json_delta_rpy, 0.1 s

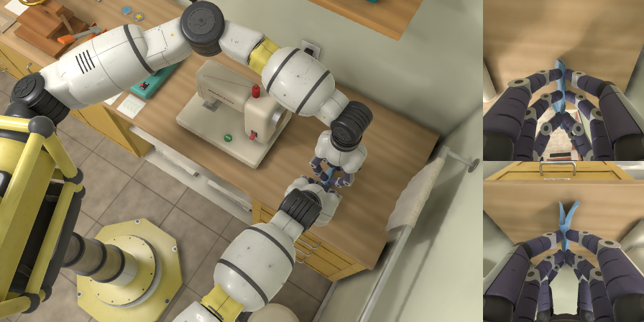R 863 287 936, 25 43 -87, -91 41 -6, 0, tips 29 -8 235, 29 17 235, -29 11 235, -29 -8 236. L 907 385 920, 6 -2 -100, 91 -40 6, 0, tips 30 11 234, 29 -15 234, -29 -13 234, -29 13 234. Camera 694 -113 2112, -8 38 -92, 99 16 -2

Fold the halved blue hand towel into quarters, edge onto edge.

{"right": {"position": {"x": 12.5, "y": -5.4, "z": -11.8}, "rotation": {"roll": -0.8, "pitch": -1.6, "yaw": 0.0}, "thumb": {"thumb_x": 0.5, "thumb_y": 2.5, "thumb_z": -1.5}, "index": {"index_x": 0.0, "index_y": -3.5, "index_z": -2.0}, "middle": {"middle_x": 0.0, "middle_y": -3.5, "middle_z": -2.0}, "ring": {"ring_x": 0.0, "ring_y": 3.5, "ring_z": -2.5}}, "left": {"position": {"x": 12.8, "y": -5.7, "z": -11.4}, "rotation": {"roll": -0.5, "pitch": -1.7, "yaw": 0.0}}}
